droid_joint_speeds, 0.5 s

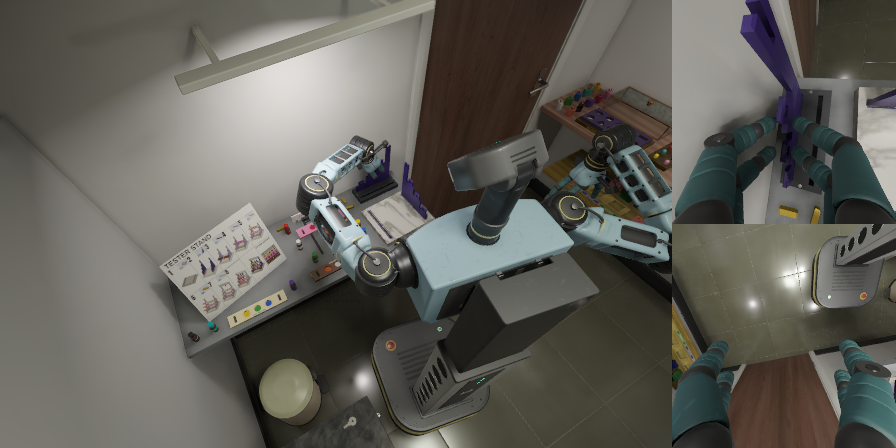R joints 108 134 -83 139 -83 112 97, 193 -453 215, 0 0 -100, 2 100 0, 112, tips 19 -66 131, 19 66 131, -19 66 131, -19 -66 131. L joints 95 21 -109 73 -84 45 -114, 626 28 109, 35 -34 -87, -92 -30 -25, 16, tips 19 16 131, 19 -16 131, -19 -16 131, -19 16 131. Torso joints 662. Base. Camera -263 374 1061, 58 -11 -81, -29 -95 -8

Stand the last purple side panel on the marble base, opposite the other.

[0.00, 0.00, 0.00, 0.00, 0.00, 0.00, 0.00, 0.00, 0.000, 0.000, 0.000, 0.000, 0.000, 0.000, 0.000, 0.000, 0.000, 0.000, 0.000, 0.000, -0.01, -0.01, 0.00, -0.01, 0.00, 0.00, 0.00, 0.95, 0.000, -0.011, 0.000, 0.000, 0.011, 0.000, 0.000, 0.011, 0.000, 0.000, -0.011, 0.000, 0.000, 0.000, 0.000, 0.000]
